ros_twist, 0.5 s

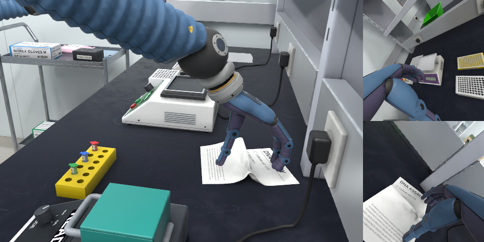R 681 -778 38, 0 1 -100, 84 -54 0, 94, tips 16 -8 145, 24 102 144, 6 100 145, -11 101 140. L 842 -83 244, 0 0 -100, -100 0 0, 116, tips 15 27 139, 23 -111 142, 6 -111 142, -10 -112 137. Camera 239 -1185 373, 52 75 -40, 83 -56 2

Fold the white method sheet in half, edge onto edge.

right_twist: {linear: {x: -0.001, y: -0.001, z: 0.000}, angular: {x: 0.00, y: 0.00, z: 0.00}}
right_gripper: {position: 0.082}
right_thumb: {thumb_x: 0.002, thumb_y: 0.007, thumb_z: 0.003}
right_index: {index_x: -0.001, index_y: -0.015, index_z: -0.003}
right_middle: {middle_x: 0.000, middle_y: -0.009, middle_z: -0.004}
right_ring: {ring_x: 0.000, ring_y: -0.009, ring_z: -0.004}
left_twist: {linear: {x: 0.000, y: -0.001, z: 0.000}, angular: {x: 0.00, y: 0.00, z: 0.00}}
left_gripper: {position: 0.116}
left_thumb: {thumb_x: 0.000, thumb_y: 0.000, thumb_z: 0.000}
left_index: {index_x: 0.000, index_y: 0.000, index_z: 0.000}
left_middle: {middle_x: 0.000, middle_y: 0.000, middle_z: 0.000}
left_ring: {ring_x: 0.000, ring_y: 0.000, ring_z: 0.000}
